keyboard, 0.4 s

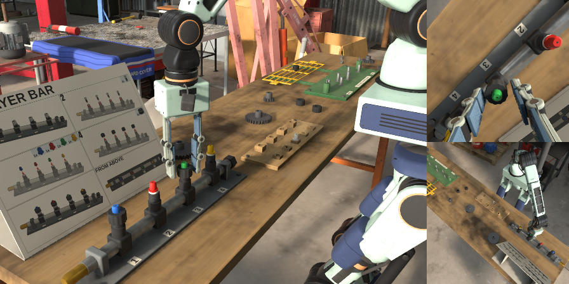R -61 420 811, 0 100 0, -89 0 -46, 43. Base. Camera 528, 0 41 91, 100 -1 0

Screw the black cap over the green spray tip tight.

> q48
